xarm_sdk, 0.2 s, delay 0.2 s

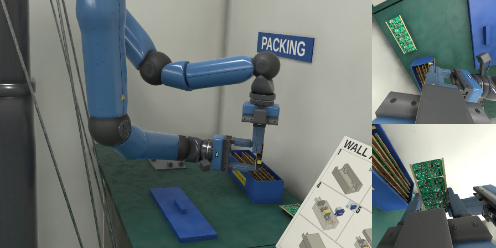R 527 -125 135, 87 -50 0, 0 0 100, 60. L 508 -163 173, -1 0 -100, -87 50 1, 1. Base. Camera -51 -1190 511, 31 92 -24, 95 -31 5
right.set_servo_cartesian([526.6, -125.4, 134.8, 90.1, 0.0, 60.1])
right.set_gripper_position(545)
left.set_servo_cartesian([507.8, -163.3, 173.1, 179.6, -0.4, -119.9])
left.set_gripper_position(9)
base.move(0.0, 0.0, 0.0)

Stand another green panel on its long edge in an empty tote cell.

right.set_servo_cartesian([526.7, -125.4, 134.6, 90.0, 0.0, 60.1])
right.set_gripper_position(708)
left.set_servo_cartesian([507.7, -163.3, 173.3, 179.6, -0.4, -120.0])
left.set_gripper_position(0)
base.move(0.0, 0.1, 0.0)
